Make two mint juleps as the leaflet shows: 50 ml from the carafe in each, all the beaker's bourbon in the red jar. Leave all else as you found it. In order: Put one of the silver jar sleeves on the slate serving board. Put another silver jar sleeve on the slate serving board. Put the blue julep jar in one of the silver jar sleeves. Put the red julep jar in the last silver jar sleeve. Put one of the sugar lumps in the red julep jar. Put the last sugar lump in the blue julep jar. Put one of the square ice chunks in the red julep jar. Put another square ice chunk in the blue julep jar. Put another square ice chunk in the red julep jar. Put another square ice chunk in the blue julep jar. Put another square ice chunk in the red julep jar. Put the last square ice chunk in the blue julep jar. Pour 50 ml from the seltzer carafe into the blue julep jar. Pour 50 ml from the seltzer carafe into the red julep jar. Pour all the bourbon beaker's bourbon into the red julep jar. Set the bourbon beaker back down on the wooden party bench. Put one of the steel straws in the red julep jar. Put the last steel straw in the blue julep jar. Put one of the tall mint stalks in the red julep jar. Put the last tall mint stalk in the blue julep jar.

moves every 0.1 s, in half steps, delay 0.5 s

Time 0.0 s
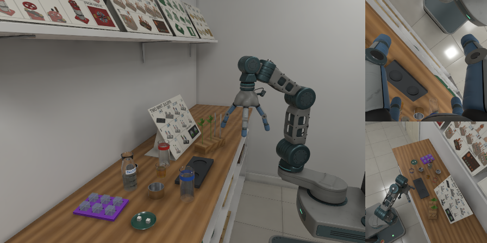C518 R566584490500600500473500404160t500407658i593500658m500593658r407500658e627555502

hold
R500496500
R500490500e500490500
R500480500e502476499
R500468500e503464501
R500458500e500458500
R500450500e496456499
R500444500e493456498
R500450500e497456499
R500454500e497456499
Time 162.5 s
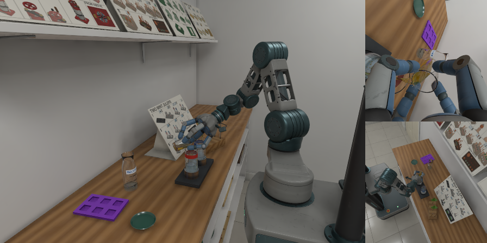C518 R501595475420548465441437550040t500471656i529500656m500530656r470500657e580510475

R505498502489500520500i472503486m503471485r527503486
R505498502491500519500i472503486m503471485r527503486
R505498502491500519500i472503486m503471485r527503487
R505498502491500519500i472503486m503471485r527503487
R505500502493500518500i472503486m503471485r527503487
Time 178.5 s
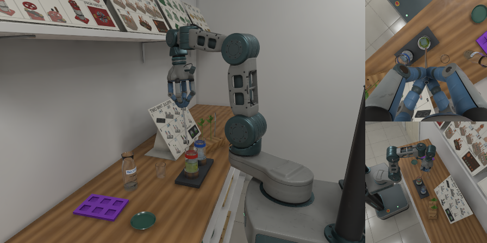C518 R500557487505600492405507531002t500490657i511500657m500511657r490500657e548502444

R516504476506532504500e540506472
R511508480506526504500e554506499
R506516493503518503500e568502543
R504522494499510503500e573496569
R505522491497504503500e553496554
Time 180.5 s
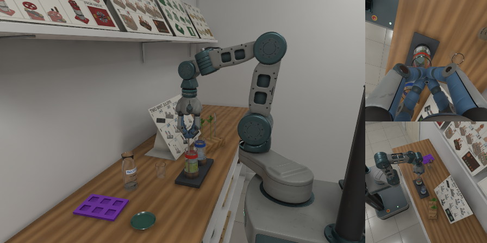C518 R504588475498600504430496571002t500490657i511500657m500511657r490500657e569502443

Rt500505497i491500495m501491495r509500495
Rt500502499i497500498m500497498r503500498
Rt500499500i501500500m500501500r499500500
Rt500497500i503500500m500503500r497500500
Rt500495500i505500500m500505500r495500500
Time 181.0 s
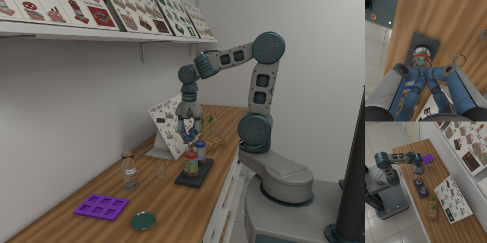C518 R504590474497600504430495571002t500490657i511500657m500511657r490500657e568502443

Rt500490500i509500500m500509500r490500500
Rt500492500i507500500m500507500r492500500
Ri504500500r495500500
R500494500m500501500
R500466500
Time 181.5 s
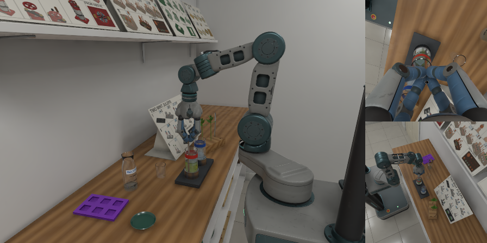C518 R504590474497600504430495571008t500487657i514500657m500514657r487500657e568502443

R500438500
R500450500
hold
hold
hold
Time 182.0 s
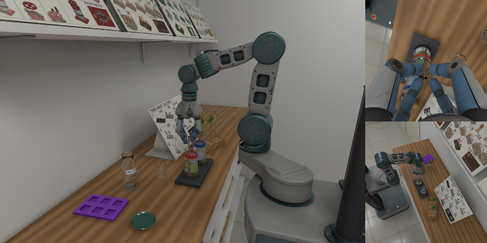C518 R504585474497600504430495571022t500479657i520500657m500520657r480500657e569502443

hold
R501480502500502500500
R504462509
R516458532501504502500
R529464559503506501500
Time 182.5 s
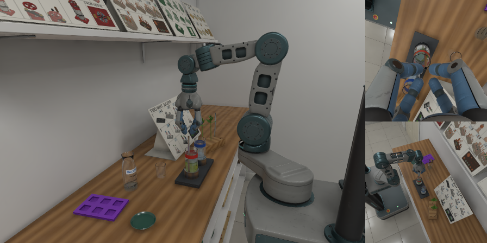C518 R504581474497600504430495571022t500479657i520500657m500520657r480500657e570503442

R539468581503510501500
R544472594502512499500
R547480602503514501500e497496529
R548488603503514501500
R546498604503514503500
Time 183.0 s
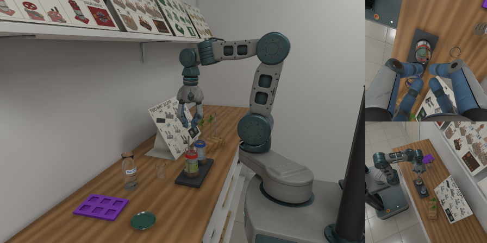C518 R507573481497600505432494573022t500479657i520500657m500520657r480500657e572503442

R544506603503516503500
R541516602505516502500
R541524602504516500500
R537528604504516500500
R536530604505516502500
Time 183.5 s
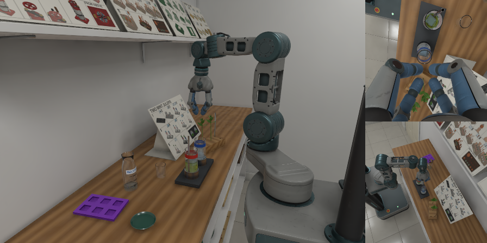C518 R521568510496600506442492581022t500479657i520500657m500520657r480500657e571502450

R537530604505516502500
R537526604505516502500
R536522604505518502500
R535516607505518502500
R536512606505518502500
